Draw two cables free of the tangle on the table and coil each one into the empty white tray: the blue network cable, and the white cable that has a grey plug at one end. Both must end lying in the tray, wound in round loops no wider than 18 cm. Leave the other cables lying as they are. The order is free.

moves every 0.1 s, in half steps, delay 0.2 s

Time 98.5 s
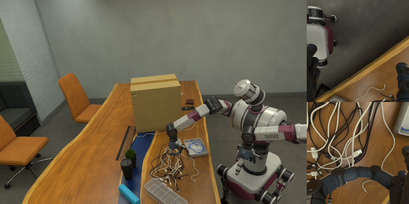C527 R524760539515599507591484538000t500493629i523578645m500504632r477577645e585664543 L618736479501600500422501437126t500576645i523426647m500426647r477426647e686654445

R502432500498500504500e517456527
R500432500t500504498i500504498m500494495r500504498
R500432500498500504500i500507496r500508496
R500430500498500504500i500509495r500510495
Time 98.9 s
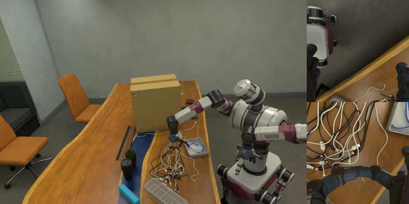C527 R524743539511599505591488539000t500493629i523578645m500504632r477577645e589655547 L618736479501600500422501437126t500576645i523426647m500426647r477426647e686654445

R502430500498500504500t500503498i500499500m500494495r500499500
R500436500498500504500t500501499i500501500m500497497r500501500
R500448500i500503498r500503498
R500460500500500502500i500507496r500507496
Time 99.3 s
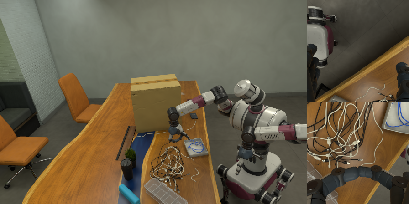C527 R524728539508600503592491539000t500493629i523583642m500505632r477583642e594649549 L619736479501600500422501437126t500576645i523426647m500426647r477426647e686654445

R500480500t500501499m500496497
Rr500504498
Rt500500499i500502499
Rm500497497
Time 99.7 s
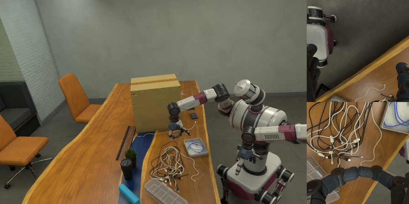C527 R524721539507600503592493539000t500492628i523589639m500506632r477589639e597647551 L619736479501600500422501437126t500576645i523426647m500426647r477426647e686654445

R500504500500498500500
R500522502500496500500t500497500i500503498m500501498r500503498
R502548502500494498500t500491501i500508494m500508500r500508494
R504580502502492496500t500488502i500512491m500513500r500511491
R504602504502488496500t500489501r500510492e472526489
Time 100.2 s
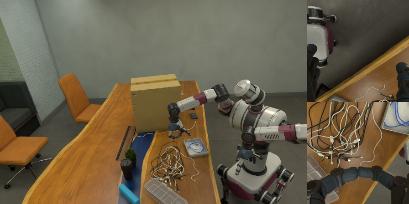C527 R524723540507600503591493540000t500491628i523591638m500506631r477591638e596647550 L619736479501600500422501437126t500576645i523426647m500426647r477426647e686654445

R506610506502488496500t500494500
R506610506502488496500m500503500
R506610504502486496500
R506610502502486496500
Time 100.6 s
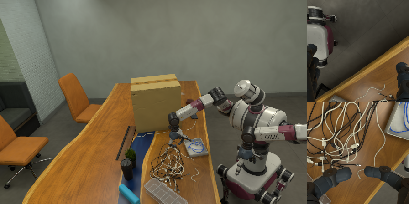C527 R525743540510599505588489547019t500481629i523602629m500518631r477602629e591653548 L618736479501600500422501437126t500576645i523426647m500426647r477426647e686654445

R506608504502488496500m500499500
R506602504502490498500t500501501e464548490
R502584502
R500568500500498500500
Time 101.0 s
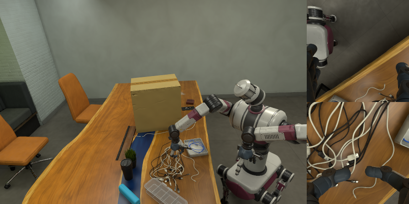C527 R526767541513599508582485555021t500480628i523603629m500519631r477603629e583663544 L618736479501600500422501437126t500576645i523426647m500426647r477426647e686654445

R500552500
R500542500
R500530500
R500518500
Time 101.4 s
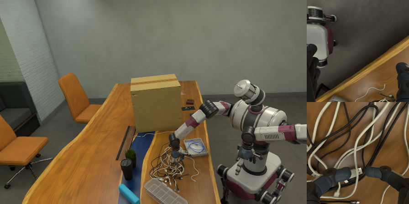C527 R526782542513599509581484557019t500481629i523603629m500518631r477603629e578672543 L618736479501600500422501437126t500576645i523426647m500426647r477426647e686654445

R500508500
hold
hold
hold
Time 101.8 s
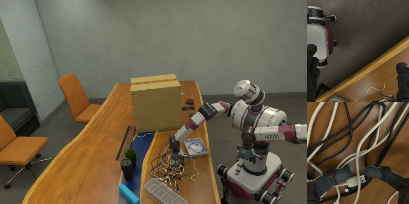C527 R526787542513599509581485557019t500481629i523603629m500518631r477603629e576675542 L618736479501600500422501437126t500576645i523426647m500426647r477426647e686654445

hold
Rt500500499
hold
hold
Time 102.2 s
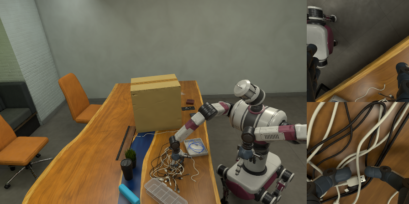C527 R526787542513599509581485557019t500481629i523603629m500518631r477603629e576675542 L618736479501600501422501437126t500576645i523426647m500426647r477426647e686654445

hold
hold
R500502500
R500504500t500503501m500496500
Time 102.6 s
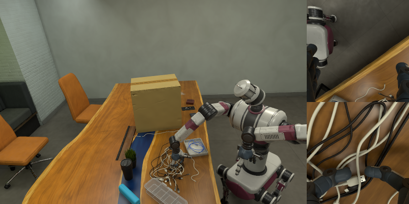C527 R526787542513599509581485557019t500481628i523603629m500518631r477603629e576675542 L618736479501600501422501437126t500576645i523426647m500426647r477426647e686654445

Rt500504501m500495500
Rt500504501m500495500
Rt500504500m500495500
Rt500504500m500495500
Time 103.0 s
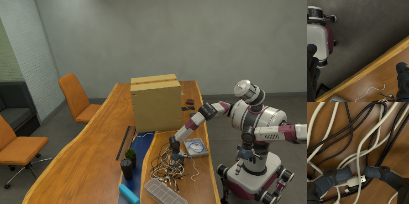C527 R526787542512599508581485557015t500482629i523603629m500515631r477603629e576675542 L619736479501600500422501437126t500576645i523426647m500426647r477426647e686654445

Rt500504500m500495500
Rt500504500m500495500
Rt500504500m500495500
Rt500504500m500495500
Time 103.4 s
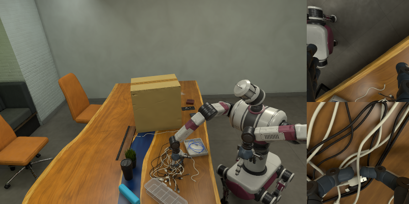C527 R526787542512599508581485557006t500486629i523603629m500510631r477603629e576675542 L618736479501600501422501437126t500576645i523426647m500426647r477426647e686654445

Rt500505499m500494499
Rt500500499m500494499
Rt500502498m500496498
R502502500t500506496i500498502m500492494r500496503
